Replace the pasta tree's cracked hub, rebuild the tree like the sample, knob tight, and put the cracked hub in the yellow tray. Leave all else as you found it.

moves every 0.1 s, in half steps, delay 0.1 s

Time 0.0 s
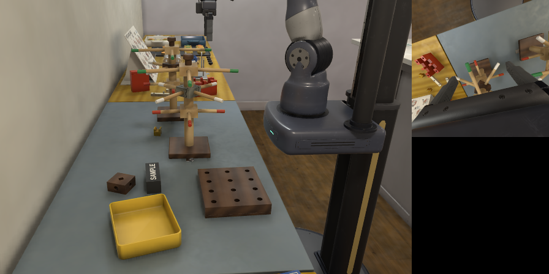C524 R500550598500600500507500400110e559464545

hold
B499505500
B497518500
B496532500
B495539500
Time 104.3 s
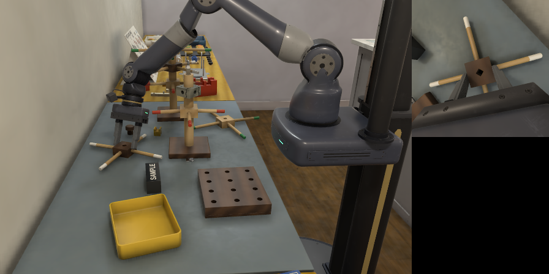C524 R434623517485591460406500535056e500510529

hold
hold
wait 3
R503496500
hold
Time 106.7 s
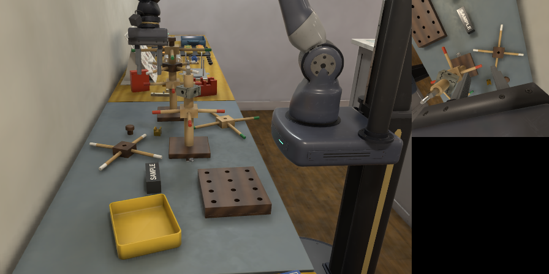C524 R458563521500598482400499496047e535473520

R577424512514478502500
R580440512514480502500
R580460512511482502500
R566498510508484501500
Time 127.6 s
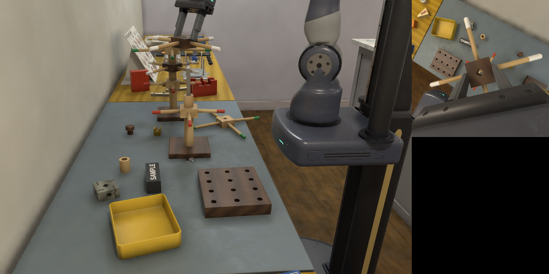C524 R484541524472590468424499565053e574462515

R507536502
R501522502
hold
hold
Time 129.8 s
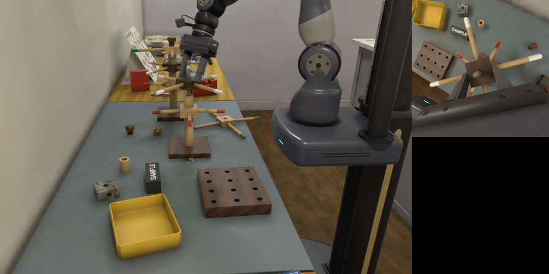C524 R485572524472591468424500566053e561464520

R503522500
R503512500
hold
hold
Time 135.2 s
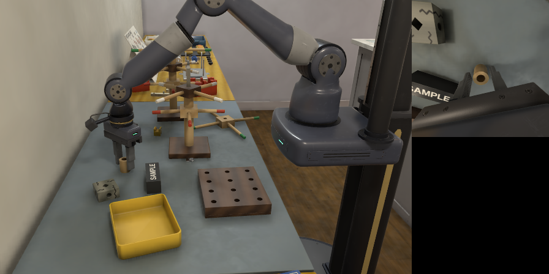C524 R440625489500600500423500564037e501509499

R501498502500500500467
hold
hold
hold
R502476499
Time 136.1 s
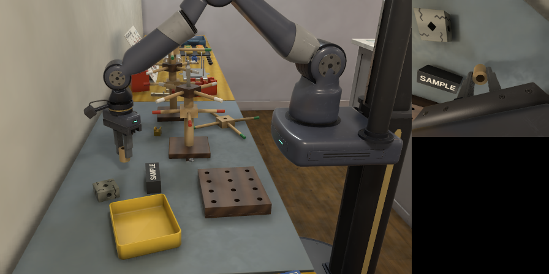C524 R440614489500600500423500564028e504503500

R516400515
R522400519
R527400522
R532404526502502499500
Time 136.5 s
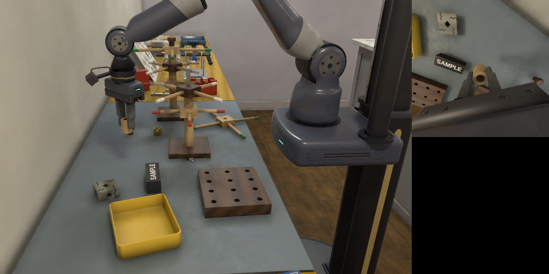C524 R444592492500600500423500564028e513491502

R539406531
R542408536
R546412538500500500500
R550416540
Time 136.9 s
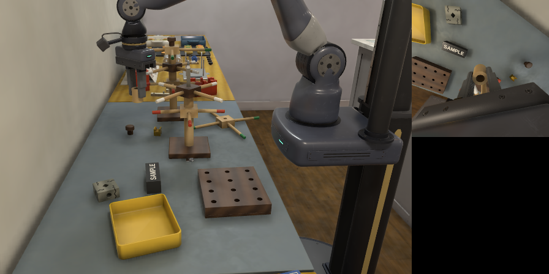C524 R452572498500600500424500565028e526479506

R554420544
R556424548500502500500
R558428549
R563432553
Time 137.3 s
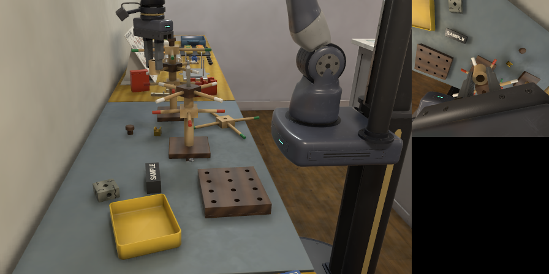C524 R464555507499600500424499565028e542470511

R567440555
R568452556
R567466555502502499500
R554492544
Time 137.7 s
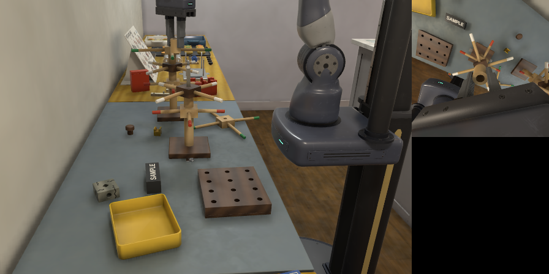C524 R479543519499600500425500566028e558464514

R536514531
R518530517
R506532505
R501522502
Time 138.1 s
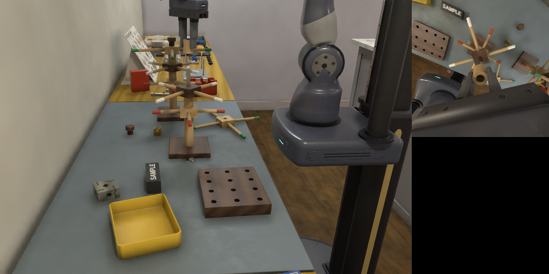C524 R485547524500600500425500566028e565463515

hold
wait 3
R500500500
R498500501
R498500501
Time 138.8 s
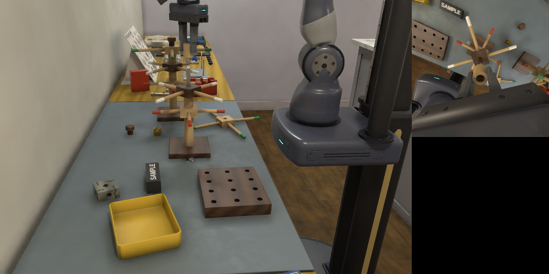C524 R485549524500600501425499566028e565463515

hold
hold
R501508502
R503518500
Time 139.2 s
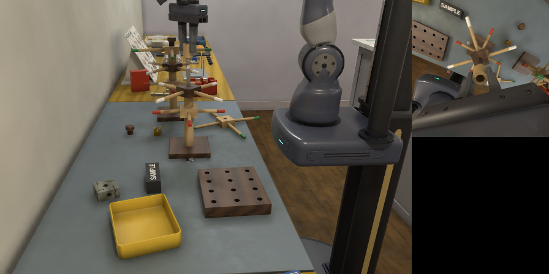C524 R485549524500600501425499566028e564463515

R503522500
R501522502
R501522502
R500522500
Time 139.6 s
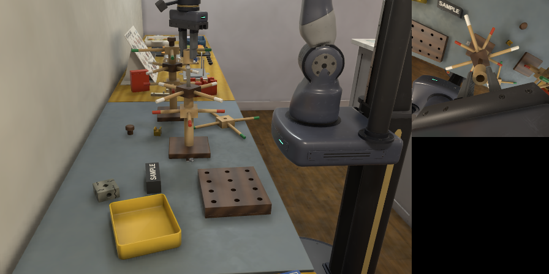C524 R485554524500600501425500566028e563463515

R500528500
R500534500
R501540502
R501544502
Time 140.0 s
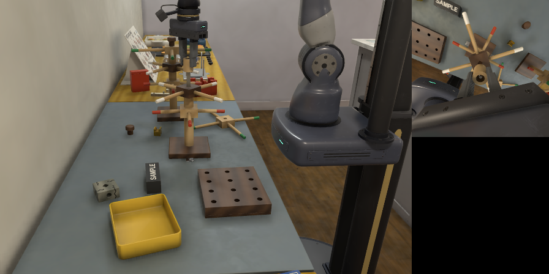C524 R485560524500600501425500566028e560464516

R500542500
R502538499
R502530499
R500522500
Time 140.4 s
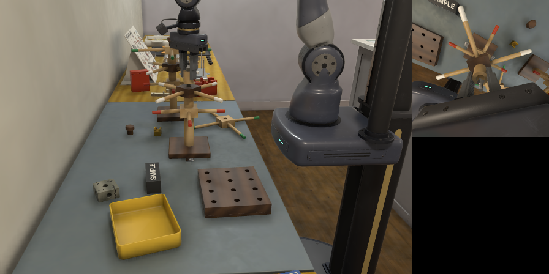C524 R485569524500600501425499566028e556465516

hold
R500502500
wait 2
R500500500500500500520
hold
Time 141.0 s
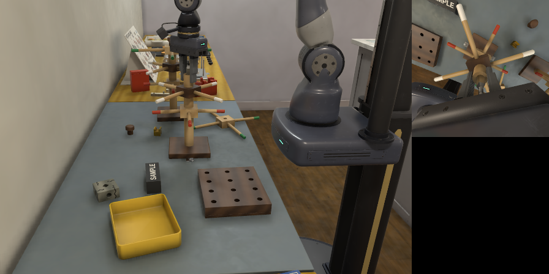C524 R485571524500600500425500566028e554465516

hold
R501498502
hold
hold
hold
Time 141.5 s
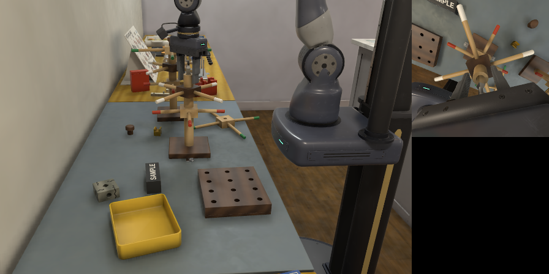C524 R485571524500600500425500566048e554465516

hold
R501476502
R500452500
R500438500
R501436502
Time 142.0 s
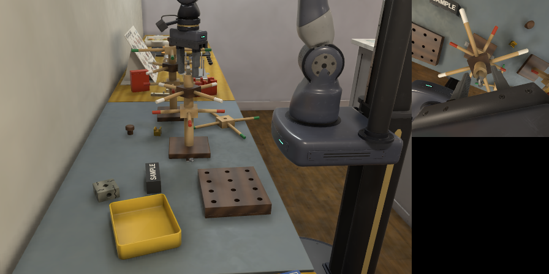C524 R485565524500600500425499566048e557464516

R502436503500498500500
R505444506499494498529
R514470525500486500500
R524502545500480500500
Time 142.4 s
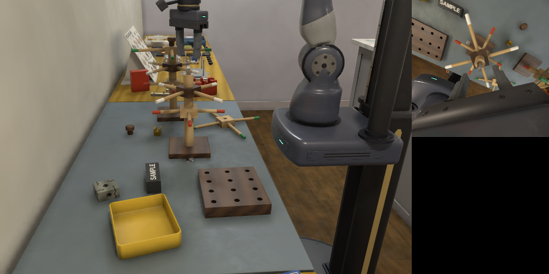C524 R486552525500600500423500564059e563463515

R536532563500472500500
R541552574502466499500
R542564576502464499500
R540568573500462500500
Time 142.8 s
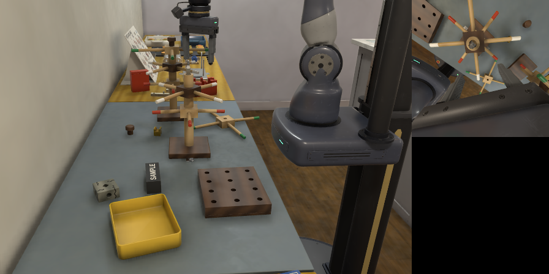C524 R494560539500600500411500545077e565463517

R540572570500462500500
R539572568502462499500
R538574567502462499500
R537576565501462502500
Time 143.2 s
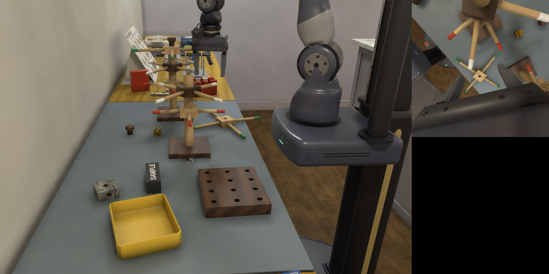C524 R502576554500600500402500518077e561464523

R536576563501462502500
R536578563502462499500
R534582562502462499500
R532584556502464499500
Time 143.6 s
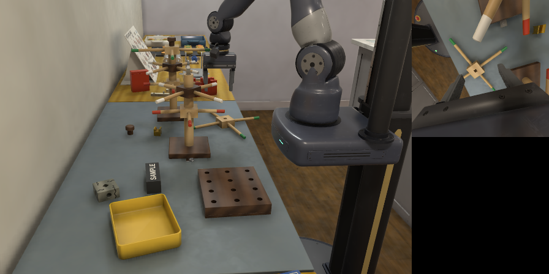C524 R510593568500600500401500490077e553468533

R530586553502464499500
R525586546501464502500
R517576529501472502500
R508558511502484499500
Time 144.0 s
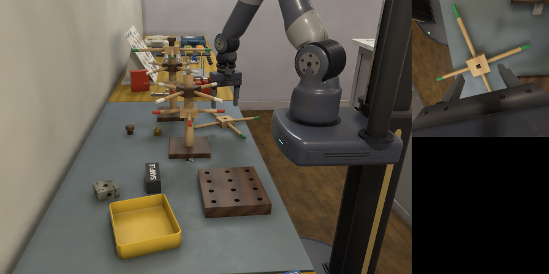C524 R517612578499600499407499464077e544477549

R502530503502492499500
R500508500
hold
hold
hold
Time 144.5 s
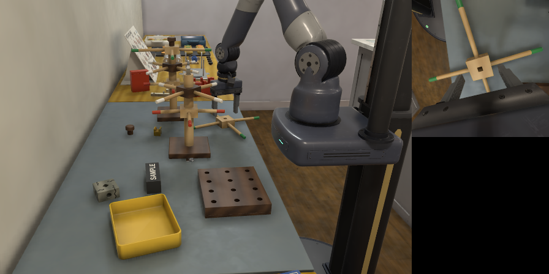C524 R517618579500600500409500459077e540482555

R500512497
R502524496
R500526497
R502520499
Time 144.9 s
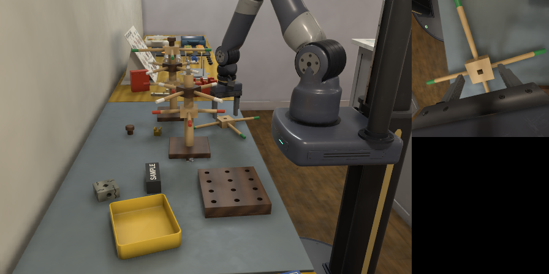C524 R517621579500600500409500459077e538483556

R502512499
hold
hold
R500500500500500500460
R500500500500500500460
